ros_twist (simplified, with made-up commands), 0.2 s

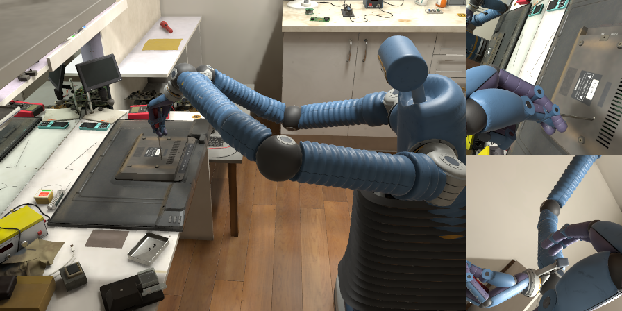R 883 -105 262, 53 84 15, -85 53 -1, 116, tips 15 -27 138, 24 111 142, 6 111 142, -9 31 70. L 943 41 187, 6 16 -98, -91 41 2, 0, tips 17 -51 142, 24 -38 140, 6 -47 142, -9 -36 58. Camera 533 1428 952, 10 -85 -52, -99 -10 -3

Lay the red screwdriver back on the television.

right_twist: {linear: {x: 0.000, y: 0.000, z: 0.000}, angular: {x: 0.00, y: 0.00, z: 0.00}}
right_gripper: {position: 0.116}
right_thumb: {thumb_x: 0.000, thumb_y: 0.000, thumb_z: 0.000}
right_index: {index_x: 0.000, index_y: 0.000, index_z: 0.000}
right_middle: {middle_x: 0.000, middle_y: 0.000, middle_z: 0.000}
right_ring: {ring_x: 0.000, ring_y: 0.000, ring_z: 0.000}
left_twist: {linear: {x: 0.000, y: 0.000, z: 0.000}, angular: {x: 0.00, y: 0.00, z: 0.00}}
left_gripper: {position: 0.000}
left_thumb: {thumb_x: 0.000, thumb_y: 0.000, thumb_z: 0.000}
left_index: {index_x: 0.000, index_y: 0.000, index_z: 0.000}
left_middle: {middle_x: 0.000, middle_y: 0.000, middle_z: 0.000}
left_ring: {ring_x: 0.000, ring_y: 0.000, ring_z: 0.000}
